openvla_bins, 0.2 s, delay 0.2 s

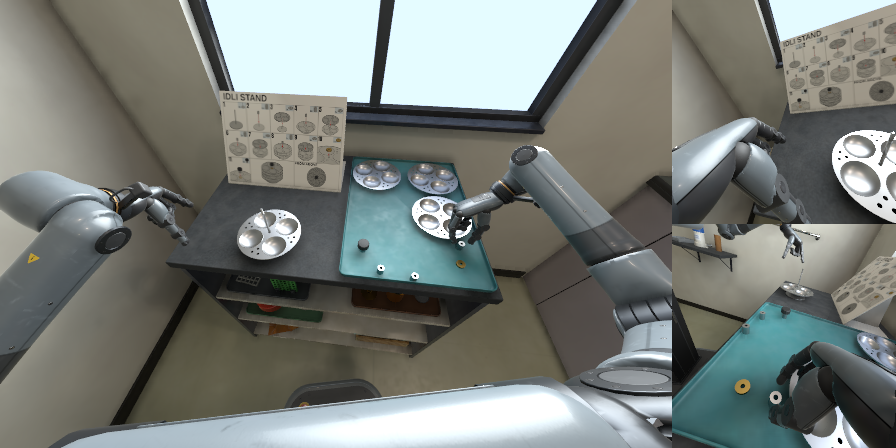R 354 40 627, -2 88 48, -97 -13 21, 16, tips 17 24 124, 25 69 125, 6 44 75, -13 40 67. L -355 -6 522, 29 53 80, 40 70 -60, 70, tips 17 13 122, 29 -104 124, 6 -43 75, -13 -40 66. Base. Head -5 50. Camera 545, 0 -64 -77

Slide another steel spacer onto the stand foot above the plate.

129 131 131 128 128 128 14 128 130 128 127 126 128 128 128 128 128 128 128 128 128 128 128 128 128 186 128 128 128 128 128 128 128 128 128 128 128 128 128 128 128 128 128
